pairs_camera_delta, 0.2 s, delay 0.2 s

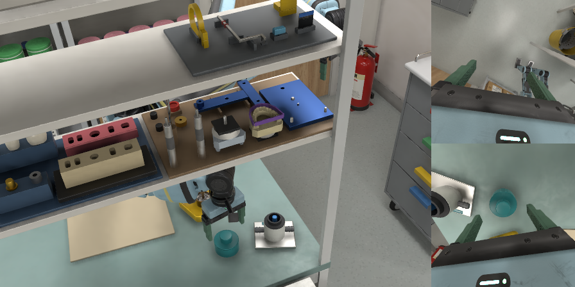R 27 239 1375, 7 76 65, -85 39 -36, 97. L 444 -279 1831, 7 76 64, -72 49 -50, 110. Base. Camera 1161, -7 -76 -64

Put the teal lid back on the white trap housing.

R: position x=+1 y=+5 z=+4 rotation rx=+0.0 ry=+0.0 rz=+0.1 grip=-3 | L: position x=+0 y=+0 z=+0 | base forward=+0 left=+0 turn_left=+0.0
